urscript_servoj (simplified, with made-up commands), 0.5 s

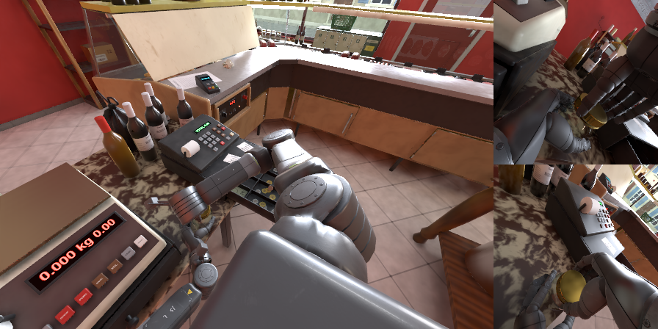R joints 50 57 -78 129 27 -109 125, 353 -288 100, 1 0 -100, 53 -85 1, 59, tips 12 8 124, 22 82 125, 4 82 125, -12 75 122, -28 76 109. L joints 41 -9 -108 69 -48 -58 -172, 351 -284 51, 26 -93 -24, -96 -27 -1, 74, tips 15 -4 125, 22 -96 127, 4 -90 126, -12 -90 121, -28 -92 108. Torso joints 280. Camera 58 -72 672, 34 -62 -71, -86 -52 4
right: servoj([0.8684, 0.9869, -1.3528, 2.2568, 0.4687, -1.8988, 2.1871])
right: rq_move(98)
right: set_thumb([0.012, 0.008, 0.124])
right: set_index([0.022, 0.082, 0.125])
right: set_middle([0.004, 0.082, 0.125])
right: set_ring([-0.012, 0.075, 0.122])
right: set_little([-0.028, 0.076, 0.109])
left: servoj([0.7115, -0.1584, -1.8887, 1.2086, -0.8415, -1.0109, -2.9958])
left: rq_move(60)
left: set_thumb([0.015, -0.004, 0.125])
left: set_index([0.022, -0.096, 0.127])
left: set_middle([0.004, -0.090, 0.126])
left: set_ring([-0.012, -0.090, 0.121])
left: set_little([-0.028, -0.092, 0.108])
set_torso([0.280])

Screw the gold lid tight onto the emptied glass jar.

right: servoj([1.0733, 0.8883, -1.5278, 2.1248, 0.7719, -2.0114, 2.6307])
right: rq_move(140)
right: set_thumb([0.023, 0.047, 0.116])
right: set_index([0.020, 0.059, 0.121])
right: set_middle([0.005, 0.067, 0.122])
right: set_ring([-0.012, 0.070, 0.121])
right: set_little([-0.028, 0.075, 0.109])
left: servoj([0.7064, -0.1614, -1.8880, 1.1983, -0.8425, -1.0148, -2.9909])
left: rq_move(98)
left: set_thumb([0.014, -0.042, 0.120])
left: set_index([0.020, -0.085, 0.128])
left: set_middle([0.004, -0.075, 0.125])
left: set_ring([-0.012, -0.087, 0.121])
left: set_little([-0.028, -0.093, 0.108])
